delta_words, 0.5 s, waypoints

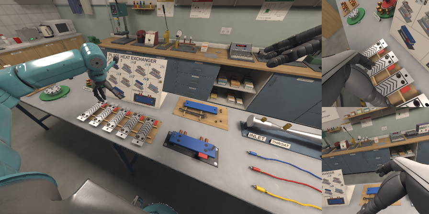R 235 79 237, -67 61 42, 59 9 81, 96, tips 15 -12 123, 21 106 124, 4 106 125. L -252 348 426, 34 94 0, 90 -33 -28, 96, tips 15 12 123, 21 -106 124, 4 -106 125. Base. Head 22 44. Camera 499, 0 69 72, 100 0 0

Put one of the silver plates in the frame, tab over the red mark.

R down 1 tipaway 0 L right 15 down 38 away 11 tipaway 1 cw 6 tipleft 20 B500500500
